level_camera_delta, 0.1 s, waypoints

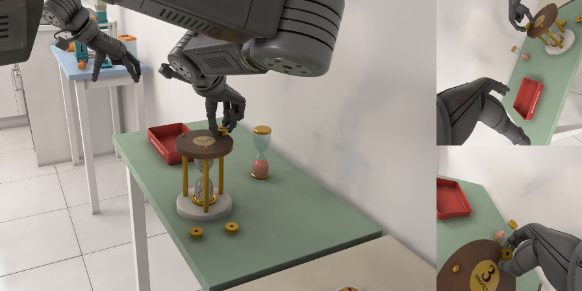R 11 358 844, 0 100 0, 64 0 77, 22, tips 13 22 104, 20 57 105, 5 57 105, -8 34 55, -18 33 50. L -243 304 1027, -3 95 31, -100 0 -9, 81, tips 13 11 103, 20 -89 104, 5 -89 105, -8 -34 56, -18 -32 50. Base. Camera 533, 0 42 91, 100 -1 0

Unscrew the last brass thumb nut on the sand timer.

R500500500500496500486t501508498i500497499m500497499r500500499l500500499 L501499501500500500500t500500500i500500500m500500500r500499499l500500500 B501500500
